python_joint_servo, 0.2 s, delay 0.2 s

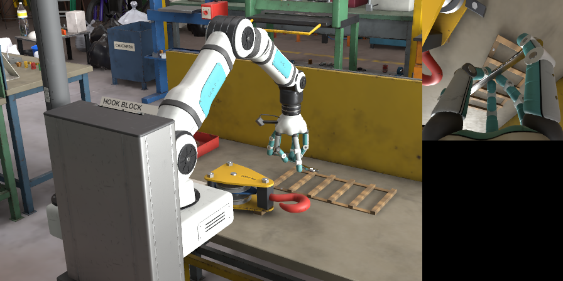R joints -4 48 76 1 55 32, 705 45 119, 0 1 -100, 88 -47 -1, 14, tips 0 -18 146, 77 -29 149, 10 9 146, -10 10 146, -98 -32 140. Torso joints 697. Base. Camera -803 -787 833, 74 57 -35, 59 -80 -4
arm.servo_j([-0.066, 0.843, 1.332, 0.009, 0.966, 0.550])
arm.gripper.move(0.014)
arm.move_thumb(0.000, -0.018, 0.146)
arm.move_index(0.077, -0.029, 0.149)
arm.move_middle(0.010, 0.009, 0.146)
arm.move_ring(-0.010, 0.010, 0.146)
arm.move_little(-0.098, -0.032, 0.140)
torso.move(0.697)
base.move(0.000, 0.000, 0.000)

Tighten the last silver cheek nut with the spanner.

arm.servo_j([-0.004, 1.021, 1.172, 0.003, 0.942, 0.076])
arm.gripper.move(0.001)
arm.move_thumb(0.000, -0.003, 0.138)
arm.move_index(0.077, -0.030, 0.149)
arm.move_middle(0.009, -0.002, 0.141)
arm.move_ring(-0.008, -0.003, 0.139)
arm.move_little(-0.098, -0.031, 0.140)
